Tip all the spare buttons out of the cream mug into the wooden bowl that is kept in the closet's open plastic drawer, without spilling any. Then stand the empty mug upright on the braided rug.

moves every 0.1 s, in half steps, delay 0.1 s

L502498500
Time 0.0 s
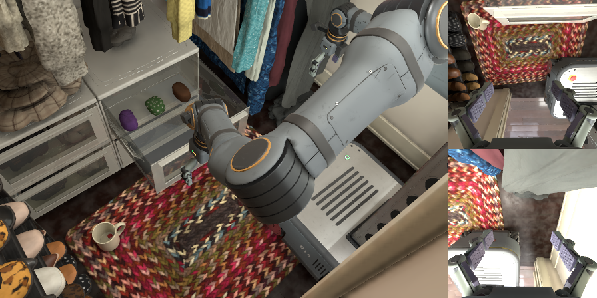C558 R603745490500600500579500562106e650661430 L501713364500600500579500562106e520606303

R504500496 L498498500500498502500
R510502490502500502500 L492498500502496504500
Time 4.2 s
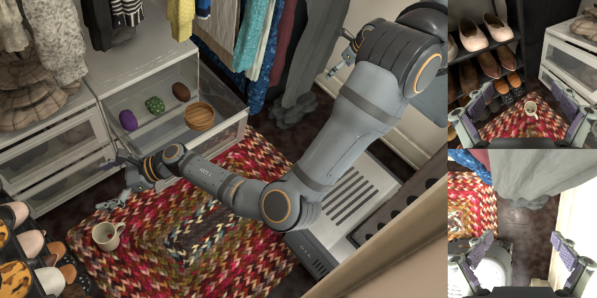C558 R616751490481597517575503566106e676678419 L433726354411545487489506599106e539662317

R502552500e502554500 L500552500e500554500
R500552500e500554500 L500550500e500554500
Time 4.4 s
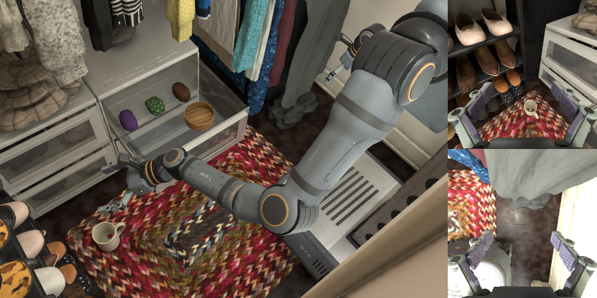C558 R616756490481597517575503566106e676682418 L433730355411545487489506599106e539667318

R500552500e500554500 L500552500e500554500
R500550500e500554500 L500550498e500552498
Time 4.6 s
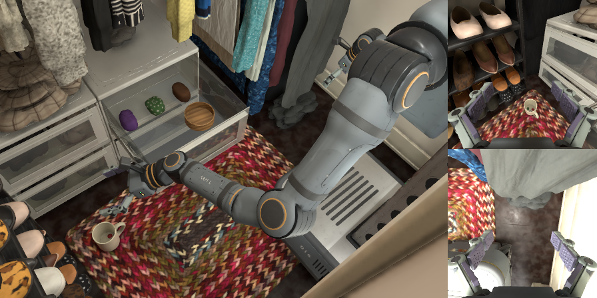C558 R616760490481597517575503566106e676687419 L433735355411545487489506599106e539671318

R500552500e500554500 L502552498e500554500
R500550500e500554500 L502550498e500552498
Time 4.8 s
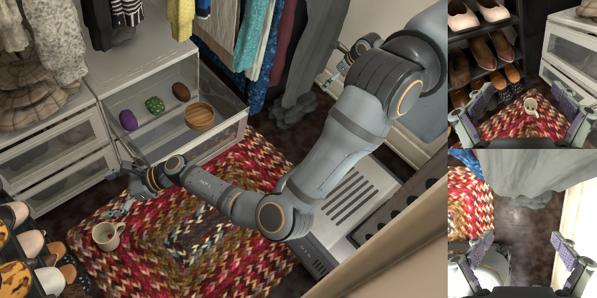C558 R616764490481597517575503566106e676691419 L433739354411545487489506599106e539676317

R502552500e502554500 L502550500e500552498
R500552500e500554500 L500552500e500554500
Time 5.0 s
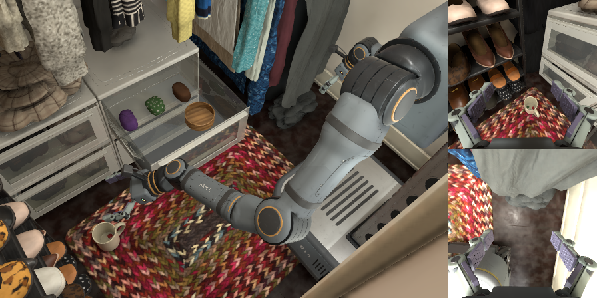C558 R616769490481597517575503566106e676696419 L433744354411545487489506599106e539680317

R502552500e502554500 L500552500e500554500
R500552500e500554500 L500550500e500554500
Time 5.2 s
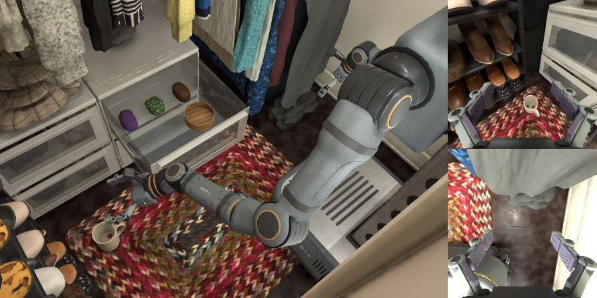C558 R616772490481597517575503566106e676698419 L433747354411545487489506599106e539683317

R500554500e500554500 L500552500e500554500
R500554498e500554500 L500552500e500554500
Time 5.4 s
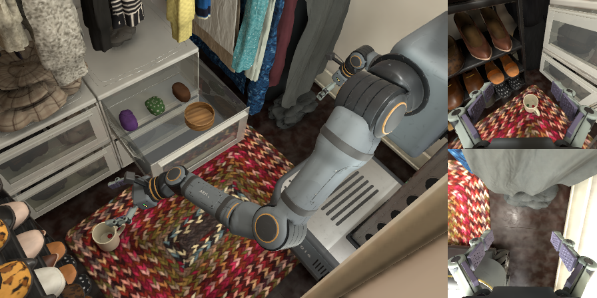C558 R616778490481597517575503566106e676705419 L433753354411545487489506599106e539689317

R500552498e500554500 L500552500e500554500
R500550500e502554500 L502550500e500552498
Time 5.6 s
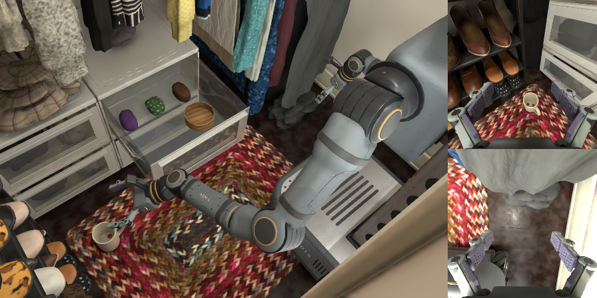C558 R616783490481597517575503566106e676710418 L433757354411545487489506599106e539694318

R500552500e500554500 L502552500e500554500
R502554500e500554500 L502552498e500554500
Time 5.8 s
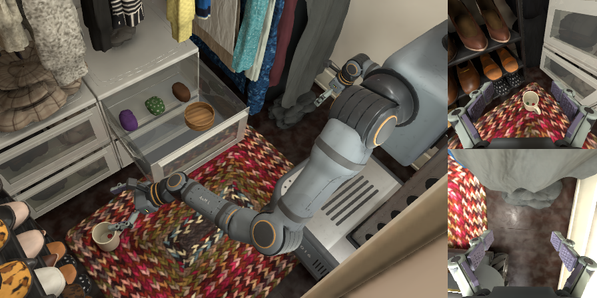C558 R616787490481597517575503566106e676714419 L433762355411545487489506599106e539698317

R502552500e500554500 L500552500e500552500
R500552500e500554500 L500552500e500554500
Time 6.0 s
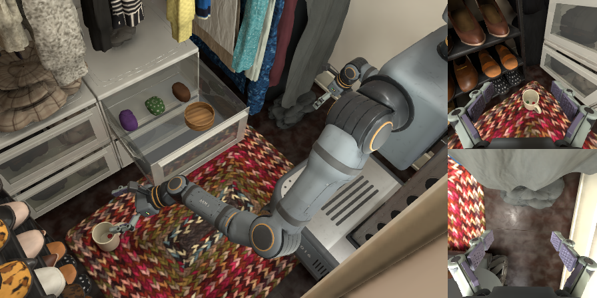C558 R616792490481597517575503566106e676719418 L433767354411545487489506599106e539703317

R500554500e500554500 L500554500e500554500
R500552500e500554500 L500552500e500554500
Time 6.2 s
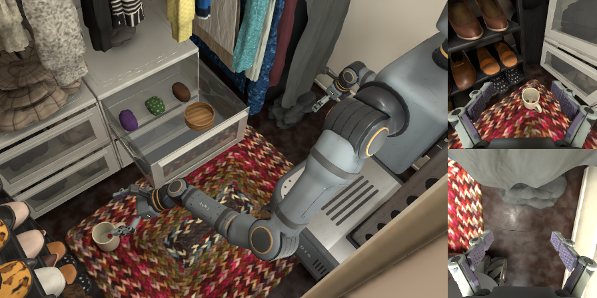C558 R616795490481597517575503566106e677721419 L433770354411545487489506599106e539705317

R500552500e500554500 L500552500e500554500
R500552500e500554500 L500550500e500554500
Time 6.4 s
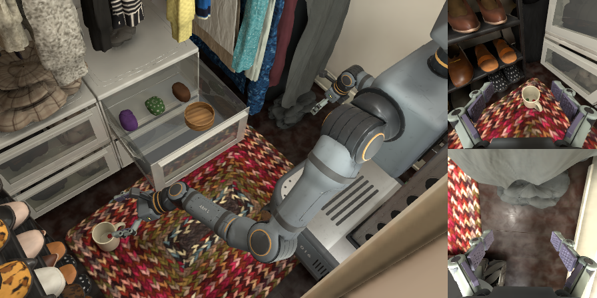C558 R616801490481597517575503566106e676728419 L433776354411545487489506599106e539712318

R500554500e500554500 L502552500e500554498
R500552500e500554500 L502550500e500552498
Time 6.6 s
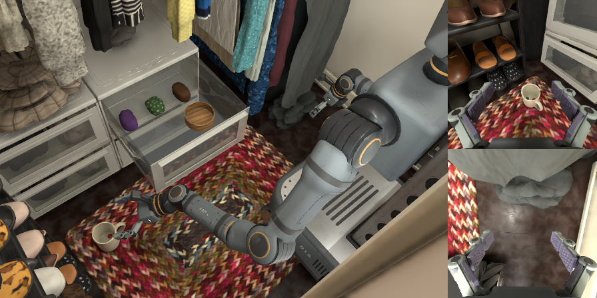C558 R616805490481597517575503566106e676732419 L433780355411545487489506599106e539717318

R500552500e500554500 L502552500e500554500
R500552500e500554500 L500552498e500554500
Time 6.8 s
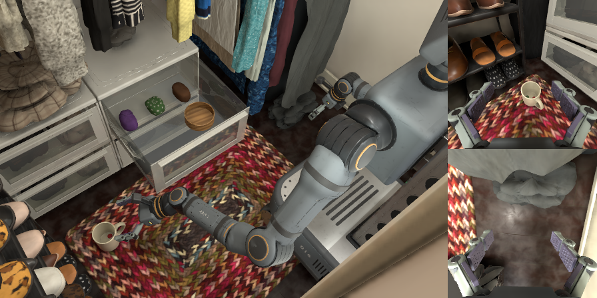C558 R616810490481597517575503566106e676737419 L433785355411545487489506599106e539721317

R502554500e500554500 L500552498e500554500
R500554500e500554500 L500552500e500554500
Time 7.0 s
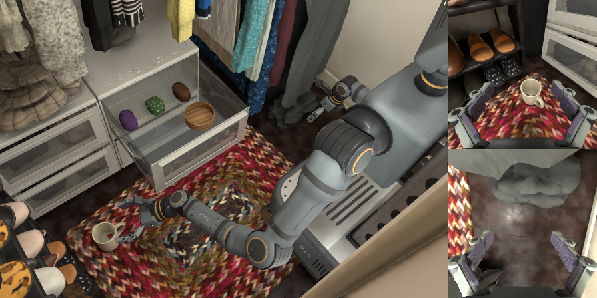C558 R616813490481597517575503566106e676739419 L433788355411545487489506599106e539724317

R500552500e502554500 L500550500e500552500
R500550498e500554500 L500550500e500552500
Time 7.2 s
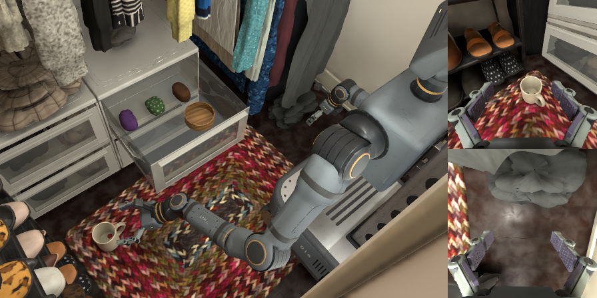C558 R616819490481597517575503566106e676746419 L433794354411545487489506599106e539730317

R500548500e502552500 L500550500e500552498
R500546500e502552500 L500546500e498550496
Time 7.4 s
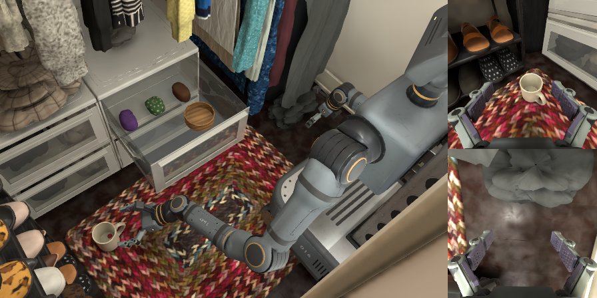C558 R616823490481597517575503566106e676750418 L433798354411545487489506599106e539735317

R500542500e504552500 L500540500e496546492
R500534500e504544500 L500532500e496538492
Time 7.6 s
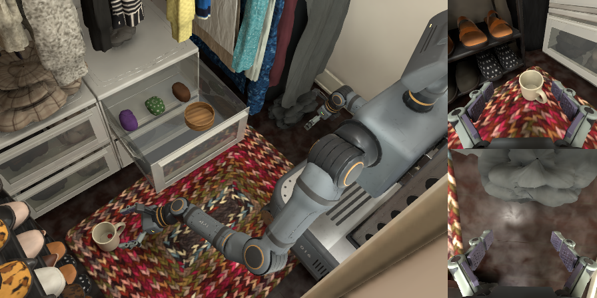C558 R616826490481597517575503566106e677753419 L433801354411545487489506599106e539737317

R500524500e504532500 L500524500e498528494
R500516500e502518500 L500516500e500518498
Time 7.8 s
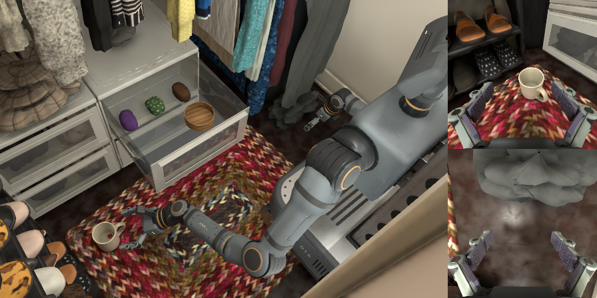C558 R616830490481597518575503566106e677758418 L433805354411545487489506599106e538742316

hold
hold
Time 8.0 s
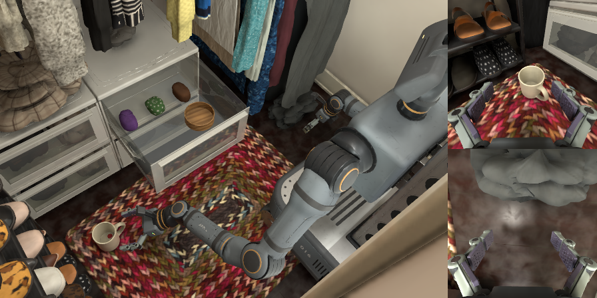C558 R616831490481597518575503566106e677759419 L433806354411545487489506599106e538742316

hold
hold
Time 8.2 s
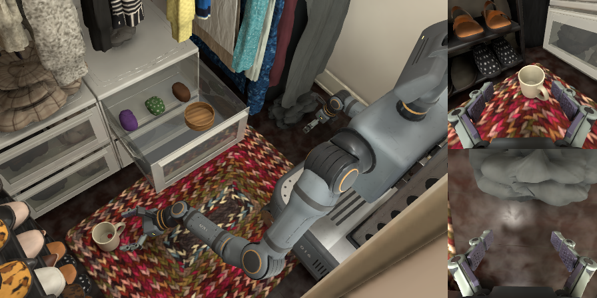C558 R616832490481597517575503566106e677759418 L433807354411545487489506599106e538743316

L496508504502498498500
L490518508504496496500
L478536514506494494500
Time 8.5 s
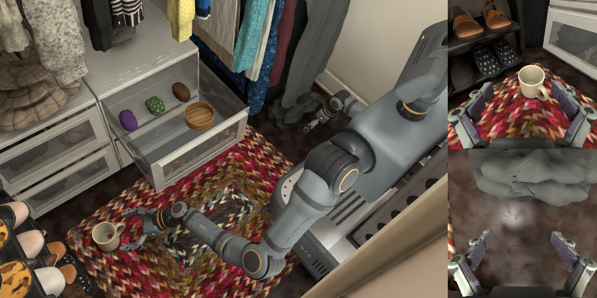C558 R616832490481597517575503566106e677759418 L433807355412545487488506599106e538743317

L468552519510492492500
L456564521510492492500
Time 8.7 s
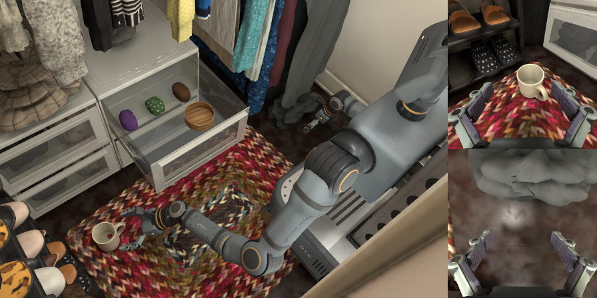C558 R616832490481597517575503566106e677759418 L431809355412546486487505599106e538745320

L450564519508492492500
L446558511
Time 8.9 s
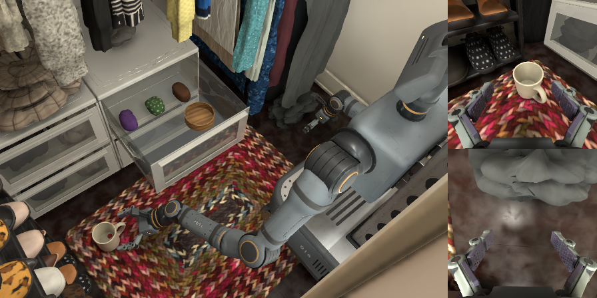C558 R616832490481597517575503566106e677759418 L428815357414549486484502599106e537748327

L448548507
L454536501502500498500
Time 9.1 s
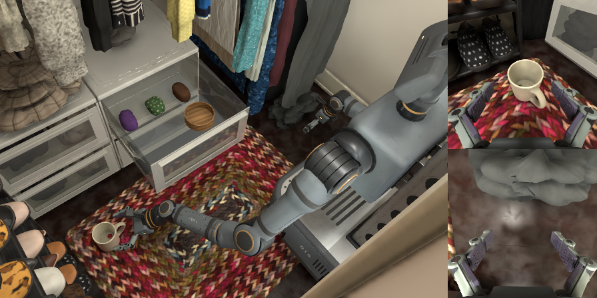C558 R616832490481597517575503566106e677759418 L422821358415550484482501598106e531749340

L464526499
L474516497
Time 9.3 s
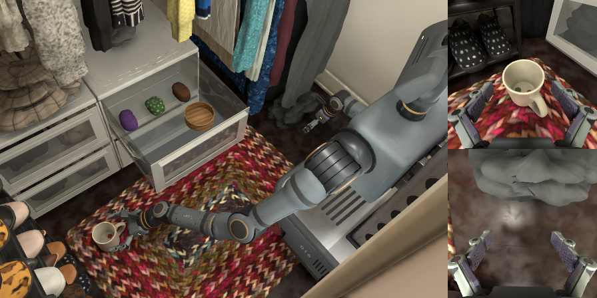C558 R616832490481597517575503566106e677759418 L419824359415551485482500598106e529748344

L484510498
L492506500
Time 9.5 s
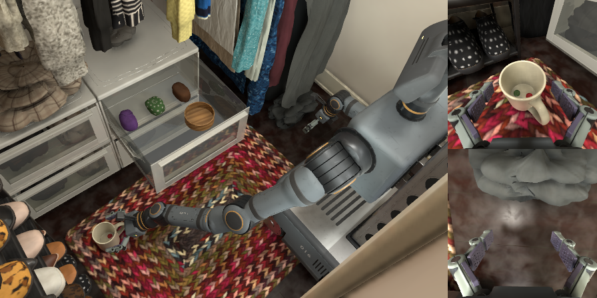C558 R616832490481597517575503566106e677759418 L416826358415551485483500598106e525745351

hold
hold
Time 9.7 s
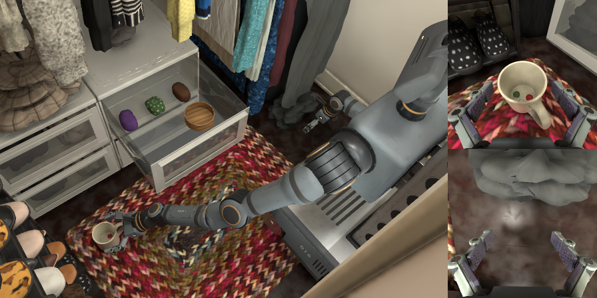C558 R616832490481597517575503566106e677759418 L415826358415551485483500598106e524745353

L500498498500500500460
L500496500500500500460
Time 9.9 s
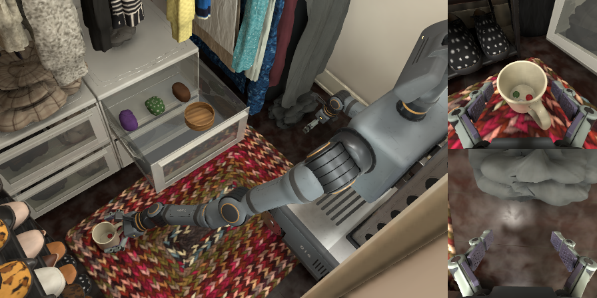C558 R616832490481597517575503566106e677759418 L415826358415551485483500598106e524744354

L500496500500500500460
L500498500500500500460
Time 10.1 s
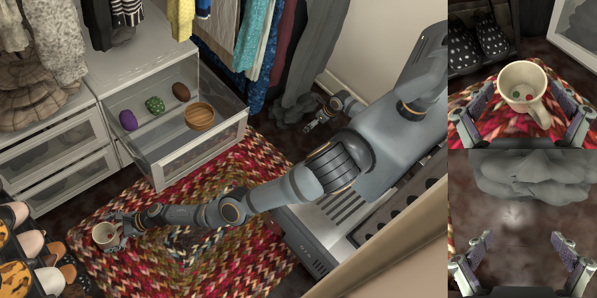C558 R616832490481597517575503566106e677759418 L415826358415551485483500598096e524745353

L500498498500500500460
L500498500500500500470
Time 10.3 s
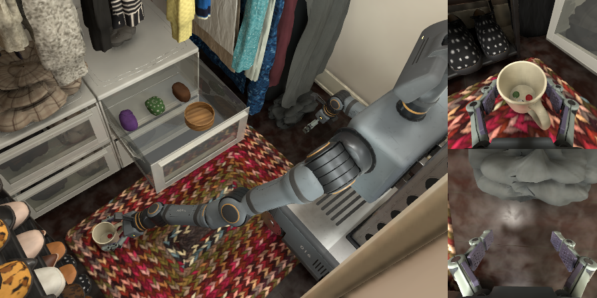C558 R616832490481597517575503566106e677759418 L415826358415551485483500598077e524744353

hold
hold
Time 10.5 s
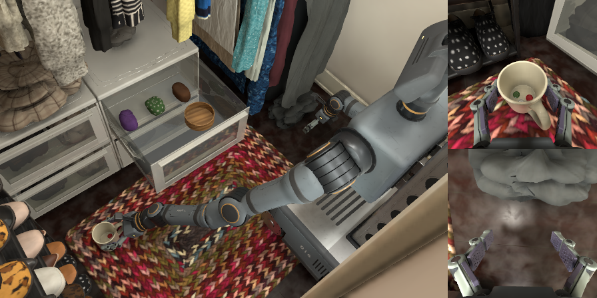C558 R616832490481597517575503566106e677759418 L415826358415551485483500598077e524744353

hold
L500492498
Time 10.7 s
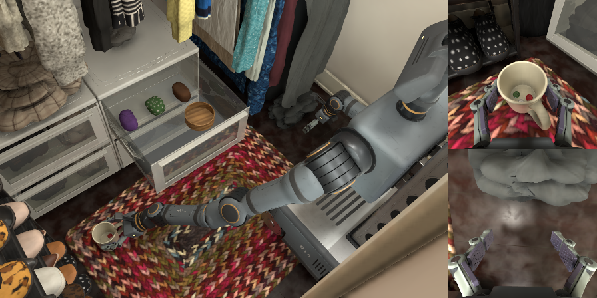C558 R616832490481597517575503566106e677759418 L415826358415551485483500598077e524744353

L498486494
L494472486
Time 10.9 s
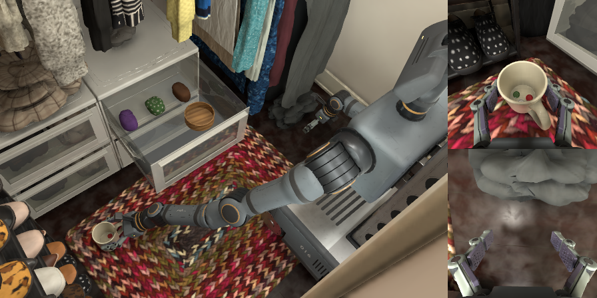C558 R616832490481597517575503566106e677759418 L415826358416551485482500598077e524745353

L488460478
L483454460
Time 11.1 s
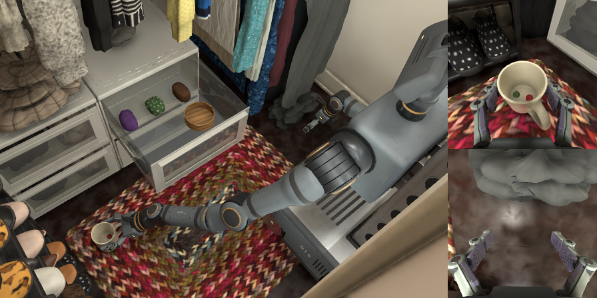C558 R616832490481597517575503566106e677759418 L414823356416552485482500598077e525746348

L479454448
L473460435
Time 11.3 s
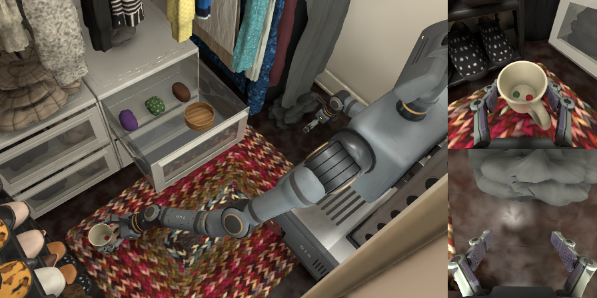C558 R616832490481597517575503566106e677759418 L413820352416552485483500598077e526745342

L473470435
L479482448
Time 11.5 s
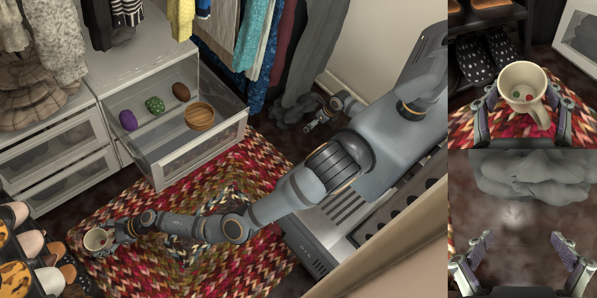C558 R616832490481597518575503566106e677759418 L411818348416552485483500598077e525744340

L485490464
L492494482
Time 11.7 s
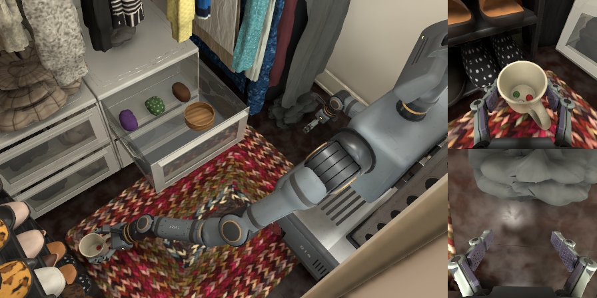C558 R616832490481597518575503566106e677759418 L409816343416551485483500599077e524742338

hold
L500496498
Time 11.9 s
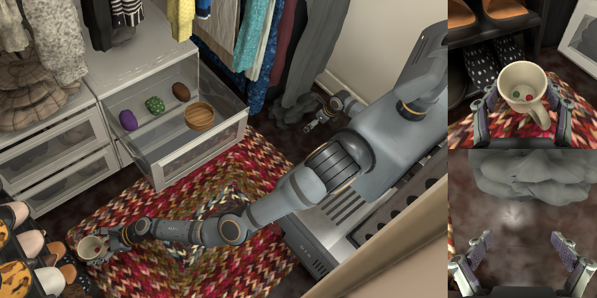C558 R616832490481597518575503566106e677759418 L408816342416551485483500598077e523742339

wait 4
L500492500
hold
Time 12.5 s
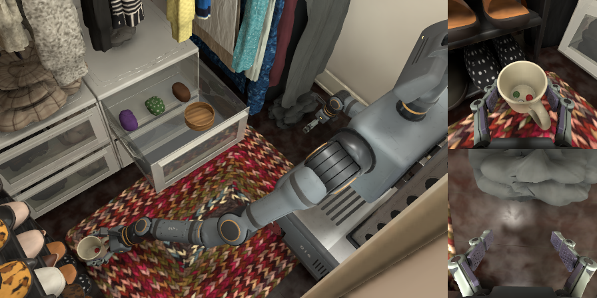C558 R616832490481597518575503566106e677759418 L409816342416551485483500598077e523742339

hold
hold
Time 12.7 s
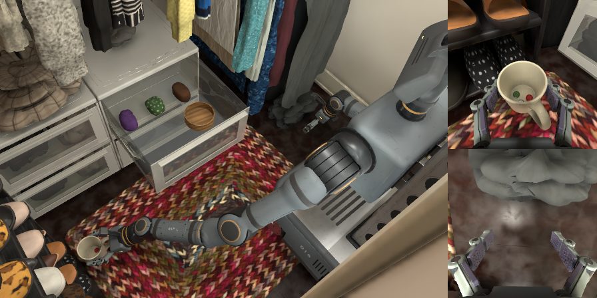C558 R616832490481597518575503566106e677759418 L408816342416551485483500598077e523742338

L498488504502502502500
L494476510502504504500
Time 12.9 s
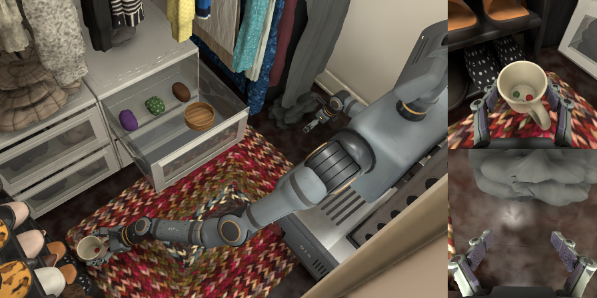C558 R616832490481597518575503566106e677759418 L408816342415551485483500598077e523742338

L488458520504510506500
L479440532504514508500
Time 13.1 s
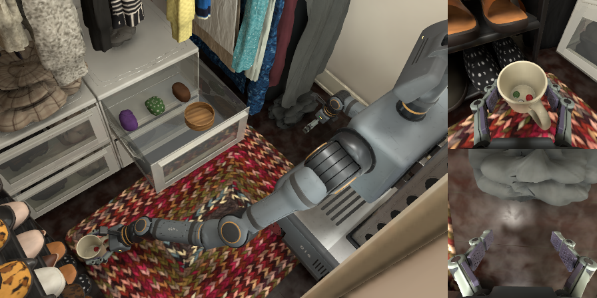C558 R616832490481597518575503566106e677759418 L408814343415551486484499599077e523742337

L473418543504522510500
L469400553502526514500
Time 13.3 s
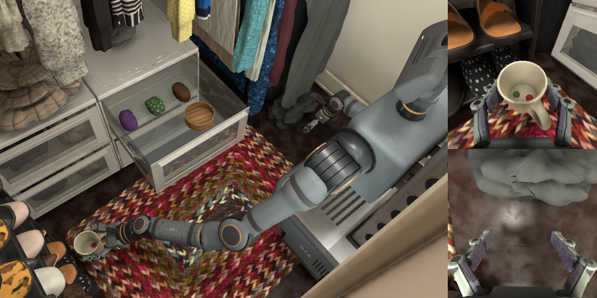C558 R616832490481597518575503566106e677759418 L406808347413548492490497599077e524740333

L469384557500530516500
L471376559500530516500
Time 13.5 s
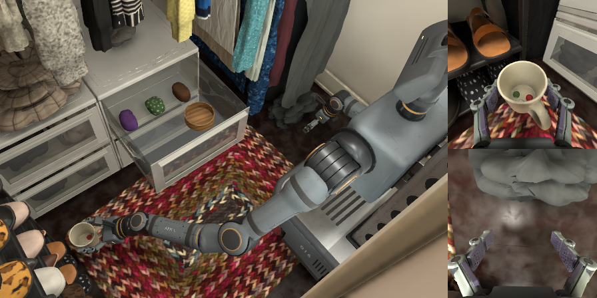C558 R616832490481597518575503566106e677759418 L403801350411546498496497600077e523739331

L473372559496530514500
L477368558494528514500
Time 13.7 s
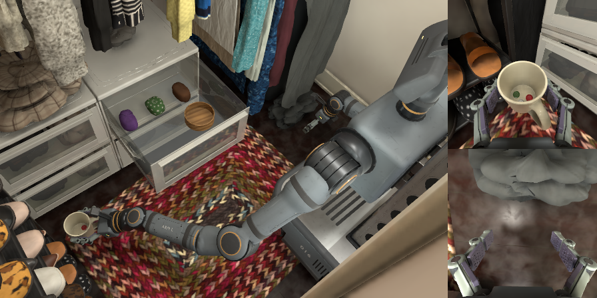C558 R616832490481597518575503566106e677759418 L400789356409541507507498600077e522734324

L479368554490526516500
L483366554490526516500
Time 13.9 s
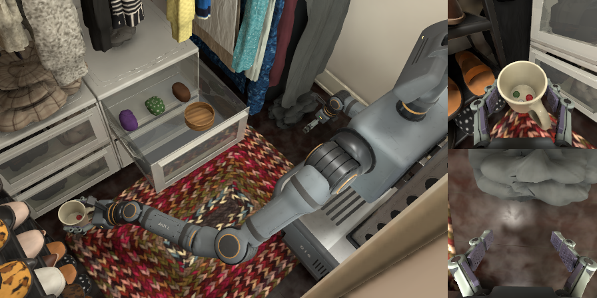C558 R616832490481597518575503566106e677759418 L399781360409539512513500599077e521732322

L487366554486524516500
L491366556484524516500
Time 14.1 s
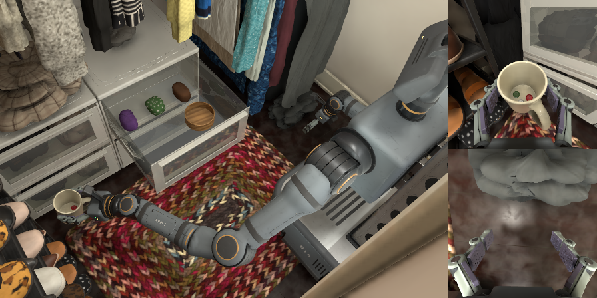C558 R616832490481597518575503566106e677759418 L397770364408535518520504598077e519727319

L497368558482522518500
L501372562482522518500
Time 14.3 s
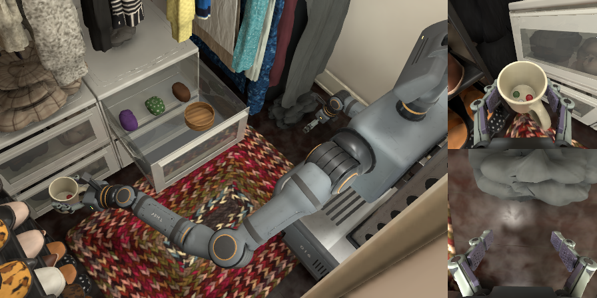C558 R616832490481597518575503566106e677759418 L396756370408532523528512595077e516719316

L509376568480520518500
L516378574480518518500
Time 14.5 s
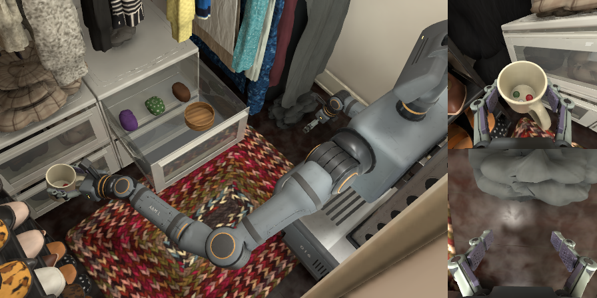C558 R616832490481597518575503566106e677759418 L397746376408529527533519593077e514713314

L528384579480518518500
L536390583480518518500
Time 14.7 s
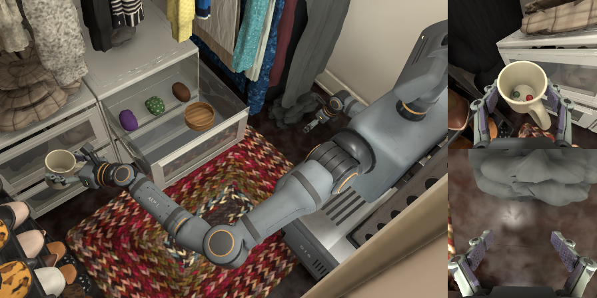C558 R616832490481597518575503566106e677759418 L398737382408526530536526589077e512709314

L548398587478516518500
L556406591478516518500
